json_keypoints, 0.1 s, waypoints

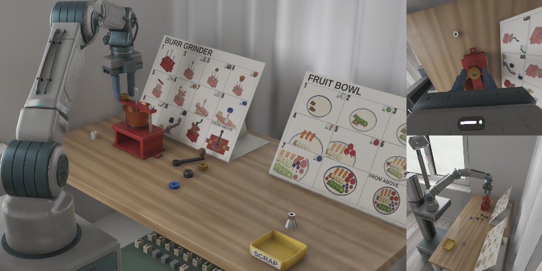R 596 381 160, 0 0 -100, 100 -9 0, 37. Camera -546 -1069 858, 65 64 -41, 70 -71 1
{"arm": {"points": [596.0, 381.0, 279.7, 568.0, 383.6, 159.7, 624.7, 378.3, 159.8]}}

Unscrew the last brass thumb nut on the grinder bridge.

{"arm": {"points": [596.0, 380.0, 280.0, 577.0, 381.6, 159.9, 615.9, 378.2, 160.0]}}
